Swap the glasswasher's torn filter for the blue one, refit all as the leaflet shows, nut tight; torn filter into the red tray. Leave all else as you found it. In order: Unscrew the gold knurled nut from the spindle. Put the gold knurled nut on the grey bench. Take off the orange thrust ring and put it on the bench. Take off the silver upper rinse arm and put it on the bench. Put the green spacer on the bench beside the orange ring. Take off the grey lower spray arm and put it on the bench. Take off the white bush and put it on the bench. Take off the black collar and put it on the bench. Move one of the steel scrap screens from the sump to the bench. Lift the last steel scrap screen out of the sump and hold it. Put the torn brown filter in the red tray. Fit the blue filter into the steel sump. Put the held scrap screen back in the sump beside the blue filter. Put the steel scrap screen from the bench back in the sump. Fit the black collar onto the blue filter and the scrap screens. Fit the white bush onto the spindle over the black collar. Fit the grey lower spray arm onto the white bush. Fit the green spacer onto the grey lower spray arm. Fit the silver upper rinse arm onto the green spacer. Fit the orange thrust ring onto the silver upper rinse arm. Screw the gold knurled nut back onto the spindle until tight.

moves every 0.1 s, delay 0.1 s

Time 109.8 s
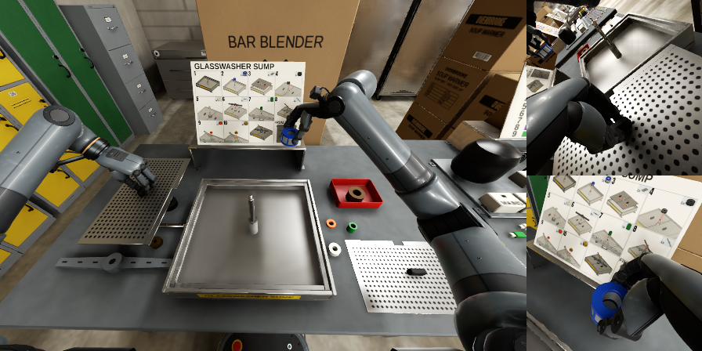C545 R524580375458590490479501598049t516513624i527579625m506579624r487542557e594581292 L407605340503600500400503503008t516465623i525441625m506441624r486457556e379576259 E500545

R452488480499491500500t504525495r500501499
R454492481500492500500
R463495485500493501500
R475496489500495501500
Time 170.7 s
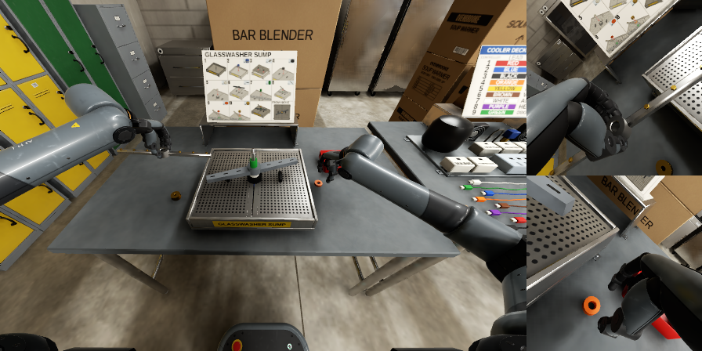C545 R564627373499600499484501599027t517516623i526576625m506544575r487540567e614580271 L421588368500600501491501400025t516476623i525433624m506436624r486457557e377555263 E500545

R500505499t500501500i500501500m500500501r500500501 L550477498500509500500e511502524
Rm500500501r500500501 L551481497500509500500e514502527
L552485497500508500500e516503528
Ri500501500 L553492497500508500500
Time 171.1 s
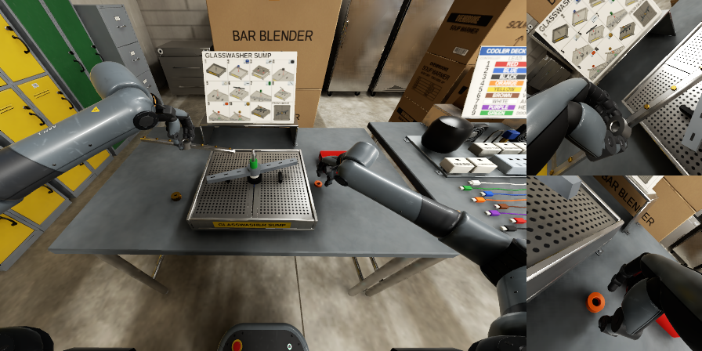C545 R565631373500600499485500599025t517518623i526574625m506544575r487540567e613582271 L443580367500600501478501402025t516476623i525433624m506436624r486457557e382558274 E500545

L554496498500508499500
L554499498500508499500t504475492
L554499497501508500500
L554499497500508500500
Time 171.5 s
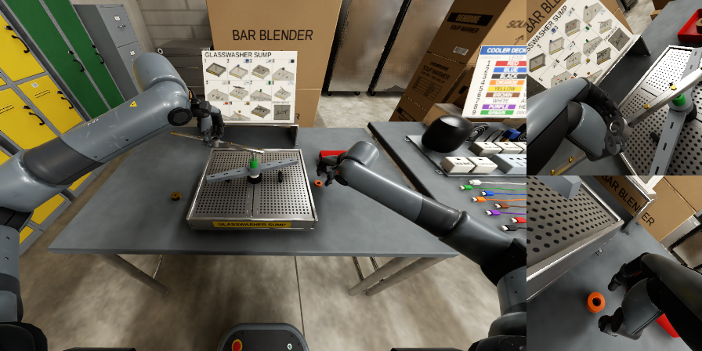C545 R564631373500600499485501599025t517518623i526575625m506544575r487540567e613582271 L467577365500600500466500406025t516476623i525433624m506436624r486457557e392560287 E500545

L553499497500508500500
L543500498501507499500
L531500498501505499500
R500499500 L516499498
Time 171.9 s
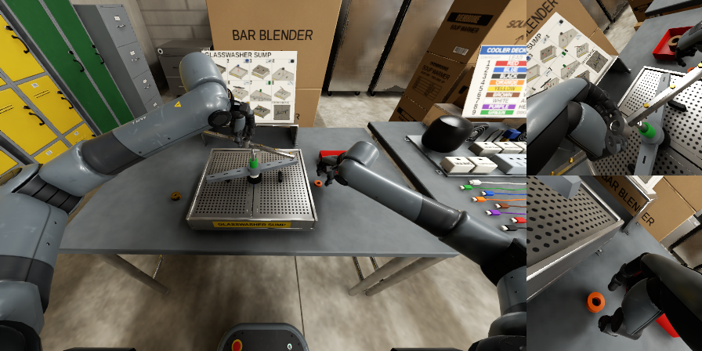C545 R564631373500600499485501599025t517518623i526575625m506544575r487540567e613582271 L489577364500600501456501410024t517475623i525433625m506436624r486457557e404561298 E500545

L505498499
hold
hold
hold
hold
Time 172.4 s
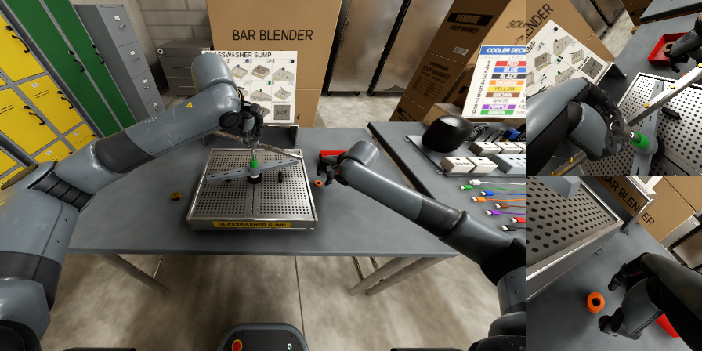C545 R565631373500600499485501599025t517518623i526575625m506544575r487540567e613582271 L493577364500600501454501411024t517475623i525433625m506436624r486457557e407562300 E500545

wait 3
Ri500501500 L500499499
Rt500494501i501507501
Rt500484502i502515502
Rt500475500i502524500
Rt500476498i502523498
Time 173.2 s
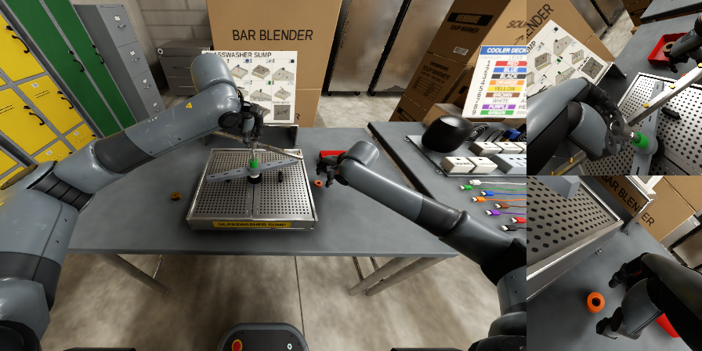C545 R565631373500600499485501599041t517508625i527586627m506544575r487540567e613582271 L493577364500600501454501411024t517475623i525433625m506436624r486457557e407562300 E500545

Rt500484497
hold
hold
hold
